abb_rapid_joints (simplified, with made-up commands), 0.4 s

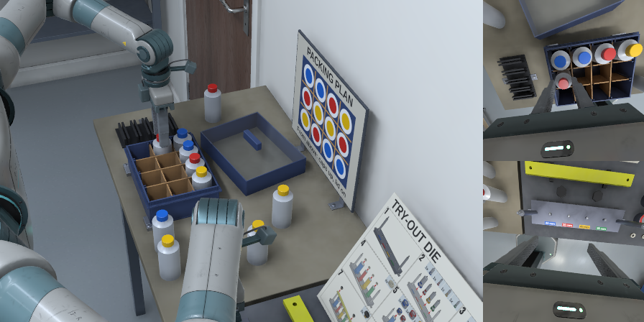R joints 112 66 -107 136 98 -86 69, 417 -314 216, 0 0 -100, 0 -100 0, 128. L joints 90 71 -100 125 -96 82 -123, 466 385 114, 0 0 -100, 5 -100 0, 43. Torso joints 775. Base. Camera 210 -1056 1228, 24 73 -64, 95 -30 1
T_ROB_R: MoveAbsJ [111.6,65.7,-107.1,136.5,98.0,-85.6,69.1], v10, fine, tool0;
T_ROB_R: g_MoveTo 128.0;
T_ROB_L: MoveAbsJ [89.9,71.1,-99.8,124.7,-96.0,81.7,-123.3], v10, fine, tool0;
T_ROB_L: g_MoveTo 42.5;
Set_torso [775.3];
Set_base [0.0,0.0,0.0];

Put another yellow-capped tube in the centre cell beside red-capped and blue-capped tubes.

T_ROB_L: MoveAbsJ [91.6,70.5,-98.5,124.7,-93.8,83.8,-123.0], v20, fine, tool0;
Set_base [0.0,0.1,0.0];
